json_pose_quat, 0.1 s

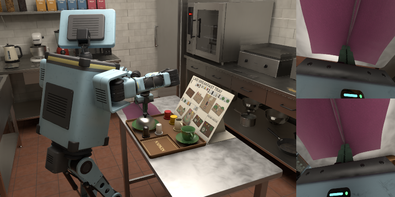R 452 -87 23, 0 0 -100, 85 -52 0, 2. L 551 76 20, 0 0 -100, -85 52 0, 2. Base. Camera -782 -1126 742, 72 59 -36, 63 -78 -3
{"right": {"position": [0.452, -0.087, 0.023], "rotation": [0.002, -0.873, -0.489, 0.000], "gripper": 0.002}, "left": {"position": [0.551, 0.076, 0.020], "rotation": [0.002, 0.488, -0.873, 0.001], "gripper": 0.002}, "base": [0.000, 0.000, 0.000]}

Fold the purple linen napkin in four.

{"right": {"position": [0.455, -0.089, 0.055], "rotation": [0.002, -0.873, -0.488, -0.001], "gripper": 0.000}, "left": {"position": [0.555, 0.075, 0.053], "rotation": [0.001, 0.488, -0.873, 0.001], "gripper": 0.000}}
